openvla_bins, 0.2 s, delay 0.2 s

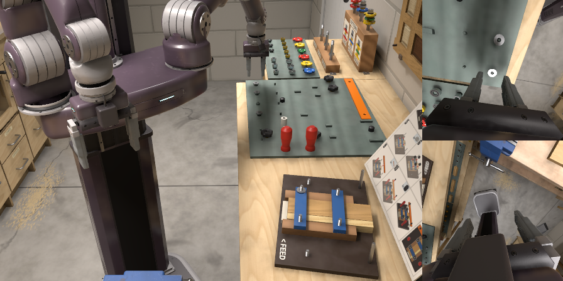R -198 21 848, 4 84 54, -85 32 -43, 94. L 174 -266 1698, 5 84 55, -100 2 6, 43. Base. Camera 1630, -4 -84 -54

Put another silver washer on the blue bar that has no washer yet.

128 128 128 128 128 128 255 129 135 133 128 128 128 116 128 128 128
